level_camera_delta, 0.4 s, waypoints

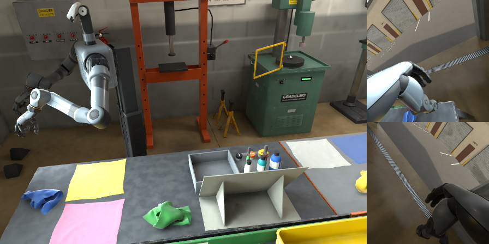R -1014 746 1478, 0 100 0, -87 0 -50, 58, tips 17 10 123, 27 84 125, 6 84 125, -13 40 66. L -854 735 1210, 0 100 -1, 87 0 50, 44, tips 17 -16 124, 26 -77 125, 6 -77 124, -13 -41 66. Base. Camera 1782, -2 50 87, 100 4 0

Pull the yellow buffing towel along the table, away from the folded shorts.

R501500500500500500501t500500500i500500500m500500500r500500500 L500500500500500500499t500500500i500501500r500500500 B500500634
